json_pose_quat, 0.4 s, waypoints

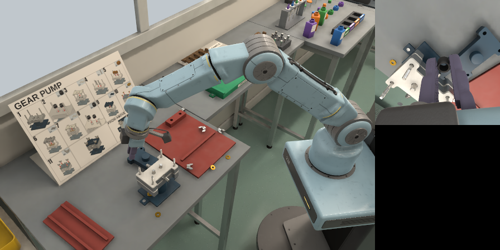R 729 1 138, 26 5 -96, 20 -98 0, 14. Base. Camera 641 688 884, -9 -73 -68, -99 12 0
{"arm": {"position": [0.729, 0.001, 0.138], "rotation": [0.012, -0.986, -0.101, -0.133], "gripper": 0.014}, "base": [0.000, 0.000, 0.000]}

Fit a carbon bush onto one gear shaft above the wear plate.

{"arm": {"position": [0.670, 0.050, 0.152], "rotation": [0.014, -0.986, -0.108, -0.127], "gripper": 0.000}}
